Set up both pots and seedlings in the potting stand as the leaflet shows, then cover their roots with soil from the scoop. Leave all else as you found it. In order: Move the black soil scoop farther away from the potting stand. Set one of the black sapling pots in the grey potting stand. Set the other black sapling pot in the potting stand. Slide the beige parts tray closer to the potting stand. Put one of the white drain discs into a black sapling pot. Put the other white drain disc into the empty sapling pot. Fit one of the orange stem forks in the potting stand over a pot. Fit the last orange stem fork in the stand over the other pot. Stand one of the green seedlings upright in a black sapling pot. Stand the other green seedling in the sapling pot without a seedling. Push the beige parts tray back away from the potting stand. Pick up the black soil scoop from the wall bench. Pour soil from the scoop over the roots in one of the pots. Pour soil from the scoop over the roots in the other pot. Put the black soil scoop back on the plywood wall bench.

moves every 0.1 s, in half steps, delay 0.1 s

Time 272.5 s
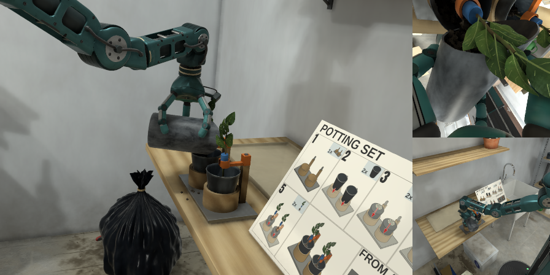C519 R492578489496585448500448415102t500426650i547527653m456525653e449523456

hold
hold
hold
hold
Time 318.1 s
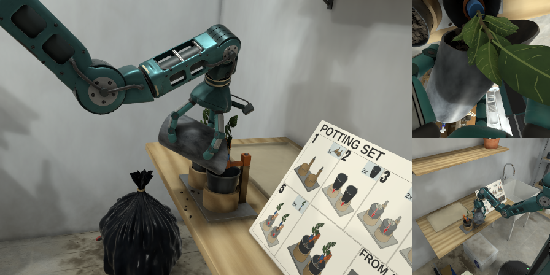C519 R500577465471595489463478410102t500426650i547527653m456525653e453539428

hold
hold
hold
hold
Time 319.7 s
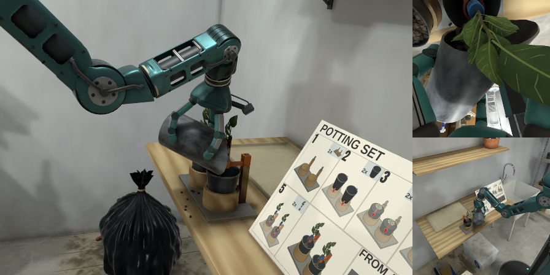C519 R500577465471595489463478410102t500426650i547527653m456525653e453539428

hold
hold
hold
hold
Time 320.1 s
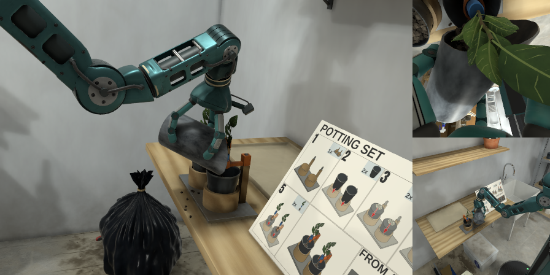C519 R500577465471595489463478410102t500426650i547527653m456525653e453539428

hold
hold
hold
hold
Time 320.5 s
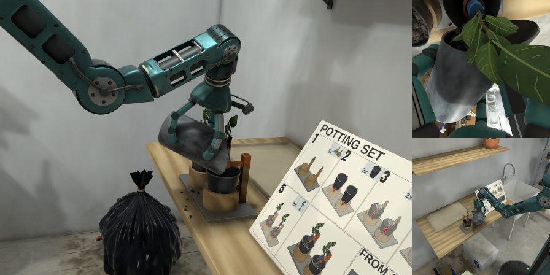C519 R500577465471595489463478410102t500426650i547527653m456525653e453539428

hold
hold
hold
hold
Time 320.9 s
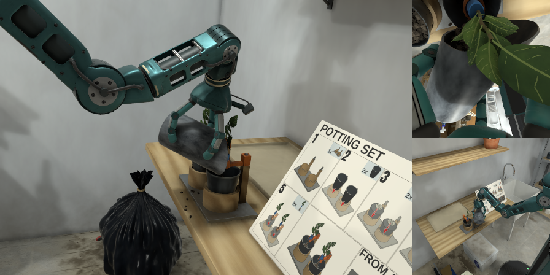C519 R500577465471595489463478410102t500426650i547527653m456525653e453539428

hold
hold
hold
hold
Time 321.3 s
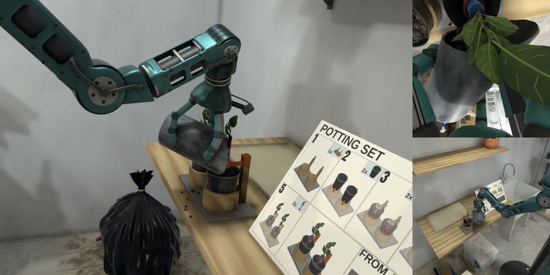C519 R500577465471595489463478410102t500426650i547527653m456525653e453539428

hold
hold
hold
R500500494501494497500
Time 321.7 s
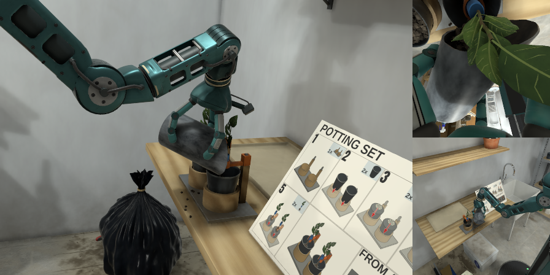C519 R500577465471595489463478410102t500426650i547527653m456525653e453539428

R499500492502488495500
R497502497502498495500
R494502507502512495500
R492500512502518495500
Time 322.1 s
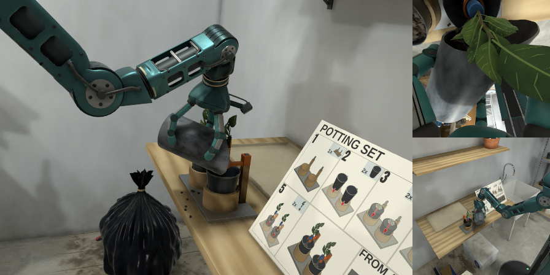C519 R500578464475596488466480408102t500426650i547527653m456525653e452540428

R494500511501518493500
R495502504501504493500
R498502494501488493500
R500500483503478497500
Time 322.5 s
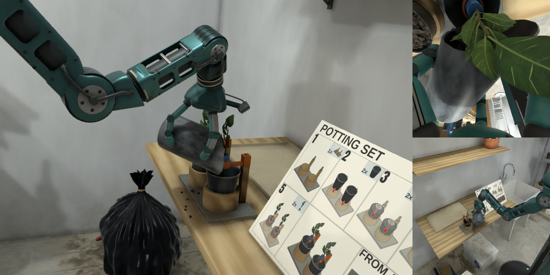C519 R499578466479597491456482412102t500426650i547527653m456525653e448543428

R502498480504476498500
R500496494506496498500
R495496513506520498500
R495498524504532500500
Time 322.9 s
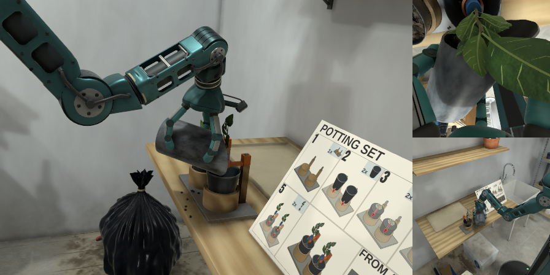C519 R499579463483598491466485407102t500426650i547527653m456525653e447544426

R496498521504528500500
R497498503506506498500
R500496485506482498500
R503496475506470498500
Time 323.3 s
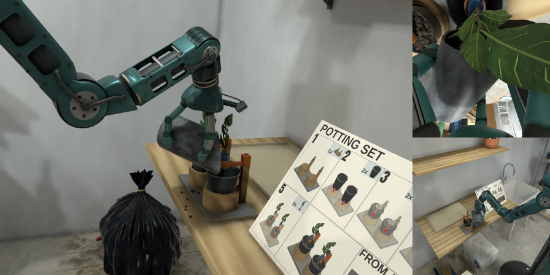C519 R498579467483598496452488413102t500426650i547527653m456525653e445545426

R504496477506472498500
R498498496506496500500
R495498515504520500500
R493498525504532498500
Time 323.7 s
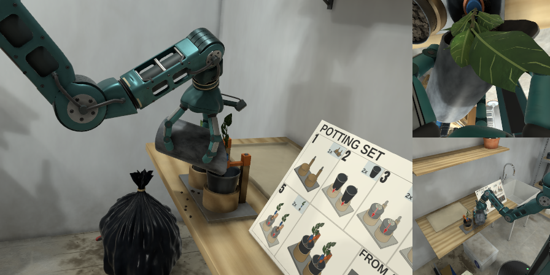C519 R498579463485599497465492407102t500426650i547527653m456525653e445546423

R494498522506528498500
R497498503506506498500
R500496485506482498500
R505496474504470500500
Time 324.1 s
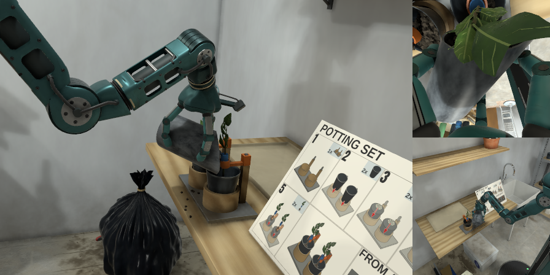C519 R497579467486599502451495413102t500426650i547527653m456525653e442548424

R505498476503470501500
R502498495503494501500
R497496514503518503500
R495494524502530504500
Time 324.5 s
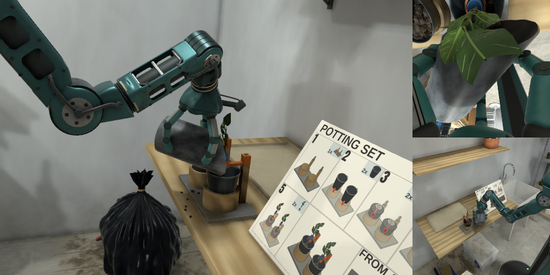C519 R498579463486599502465497407102t500426650i547527653m456525653e444547422

R496496521501528502500
R500496504503506501500
R503496486503480501500
R505496476503468501500
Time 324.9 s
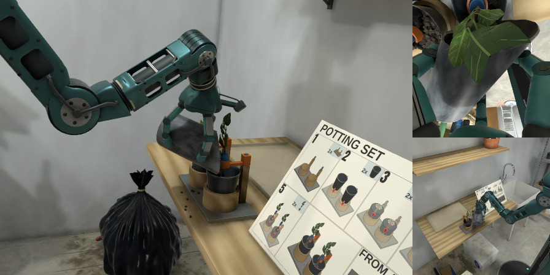C519 R497579467485599505451497413102t500426650i547527653m456525653e443548423

R504496479503470501500
R502496495503494501500
R497496514502520504500
R494496522502530504500
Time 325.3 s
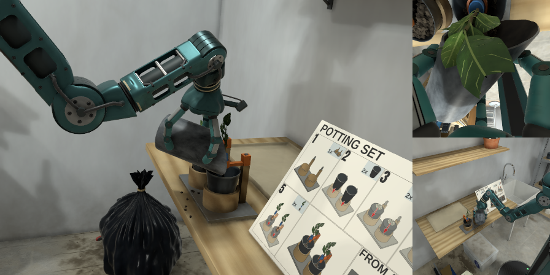C519 R499579463483599504466498406102t500426650i547527653m456525653e445546422

R496496521503528501500
R500496504503504501500
R503496486503480501500
R505496476503468501500
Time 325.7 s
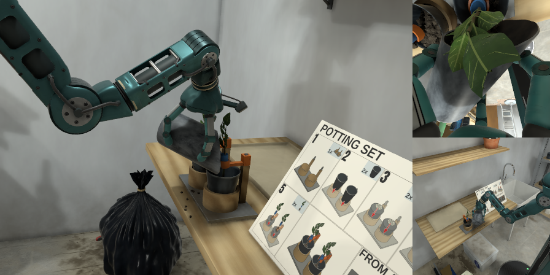C519 R498578467482598507452497412102t500426650i547527653m456525653e444547423

R506496478503472501500
R500496496501494502500
R496496512502518504500
R494496522502530504500
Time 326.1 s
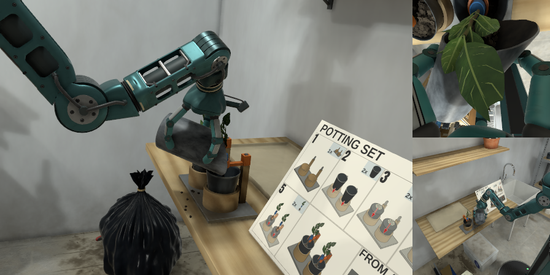C519 R499578464481598505466498406102t500426650i547527653m456525653e447546422

R496496521503528501500
R500496504503504501500
R503496486503482501500
R505496485503484501500
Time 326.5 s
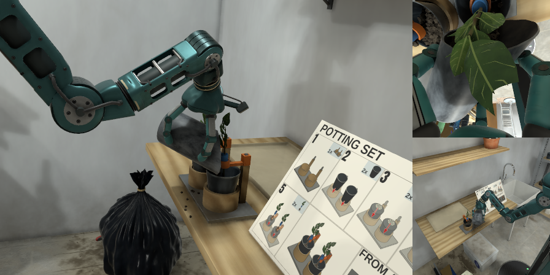C519 R498578467480598508453498412102t500426650i547527653m456525653e445546422

hold
R500496500500498500500
hold
hold
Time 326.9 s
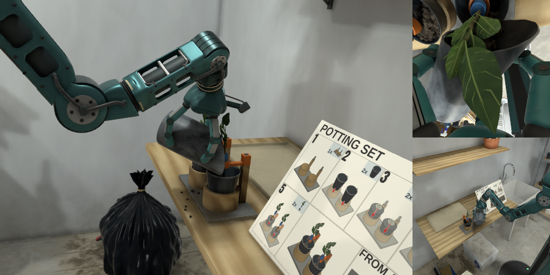C519 R499578465479598507460498408102t500426650i547527653m456525653e446546422

hold
R499498498
hold
hold
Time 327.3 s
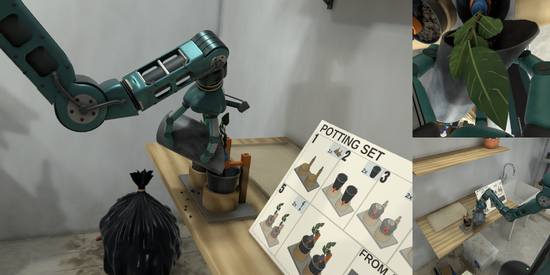C519 R498578465479598507460498408102t500426650i547527653m456525653e446546422

hold
hold
hold
hold
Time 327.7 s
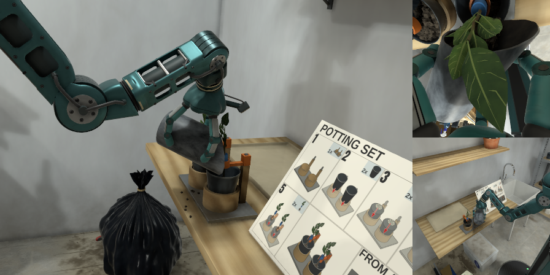C519 R498578465479598507460498408102t500426650i547527653m456525653e446546422

hold
hold
hold
hold
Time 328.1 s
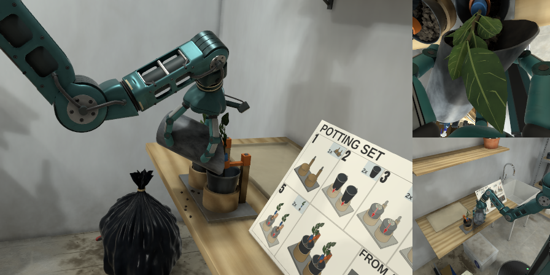C519 R498578465479598507460498408102t500426650i547527653m456525653e446546422

hold
hold
hold
hold
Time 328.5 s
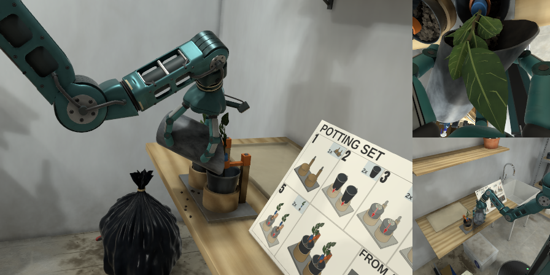C519 R498578465479598507460498408102t500426650i547527653m456525653e446546422

hold
hold
hold
hold
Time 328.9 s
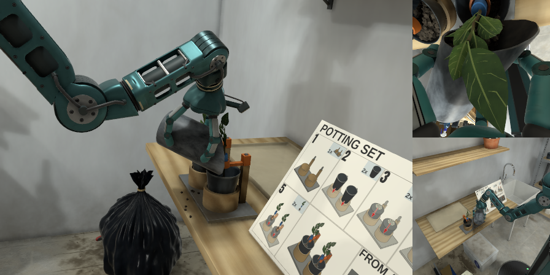C519 R498578465479598507460498408102t500426650i547527653m456525653e446546422

hold
hold
hold
hold
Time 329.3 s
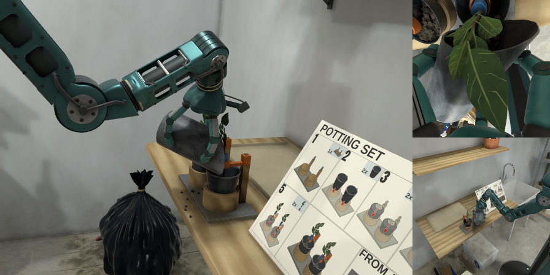C519 R498578465479598507460498408102t500426650i547527653m456525653e446546422

hold
hold
hold
hold
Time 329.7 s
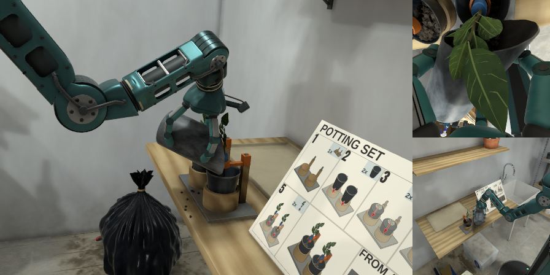C519 R498578465479598507460498408102t500426650i547527653m456525653e446546422

hold
hold
hold
hold
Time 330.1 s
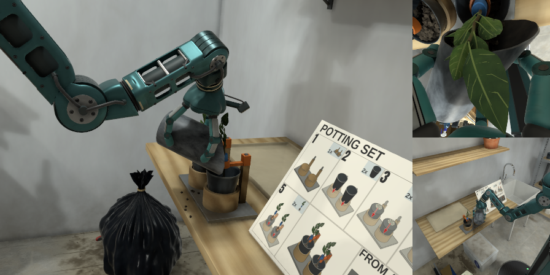C519 R498578465479598507460498408102t500426650i547527653m456525653e446546422

hold
hold
hold
hold
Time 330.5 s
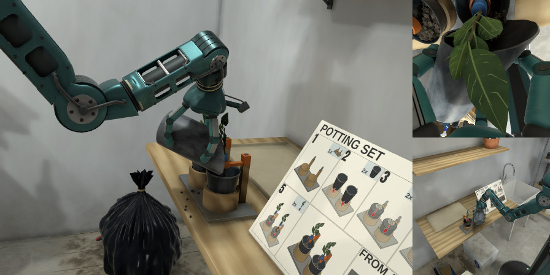C519 R498578465479598507460498408102t500426650i547527653m456525653e446546422

hold
hold
hold
hold
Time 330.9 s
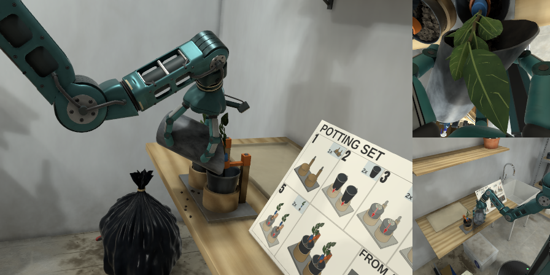C519 R498578465479598507460498408102t500426650i547527653m456525653e446546422

hold
hold
hold
hold
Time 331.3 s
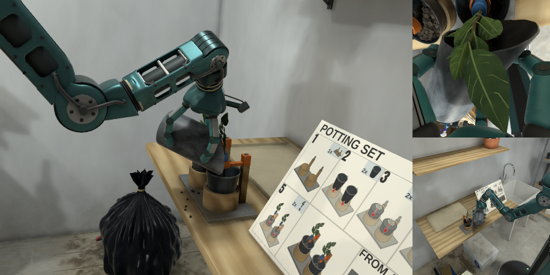C519 R498578465479598507460498408102t500426650i547527653m456525653e446546422

hold
hold
hold
hold
